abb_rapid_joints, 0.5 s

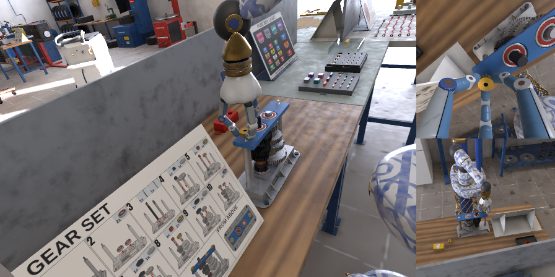R joints 26 33 50 102 -29 59 -168, 504 90 224, 0 0 -100, -92 -39 0, 24, tips 0 -19 147, 18 10 146, -17 10 146. Torso joints 584. Base. Camera 230 541 555, 56 -63 -54, -81 -57 -17
MoveAbsJ [25.7,32.6,49.6,102.0,-28.8,59.1,-167.9], vmax, fine, tool0;
g_MoveTo 23.6;
Set_thumb [0.0,-19.4,146.6];
Set_index [17.6,10.3,146.1];
Set_middle [-17.1,9.5,145.6];
Set_torso [584.1];
Set_base [0.0,0.0,0.0];

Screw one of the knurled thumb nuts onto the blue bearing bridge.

MoveAbsJ [25.4,33.0,49.2,102.5,-29.3,58.2,-167.5], vmax, fine, tool0;
g_MoveTo 8.9;
Set_thumb [0.0,-3.9,139.3];
Set_index [-3.0,-0.9,134.3];
Set_middle [0.4,-2.7,134.6];
